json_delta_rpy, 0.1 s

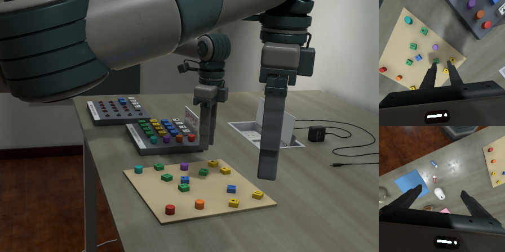R 673 -342 282, 0 0 -100, 29 96 0, 128. L 651 225 91, 0 1 -100, 42 91 0, 34. Base. Camera 491 -1001 534, 9 95 -31, 100 -7 5

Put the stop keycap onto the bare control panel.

{"right": {"position": {"x": 0.0, "y": -0.3, "z": -0.1}}, "left": {"position": {"x": 10.8, "y": -22.9, "z": -3.8}, "rotation": {"roll": -0.2, "pitch": 0.3, "yaw": 2.2}}}
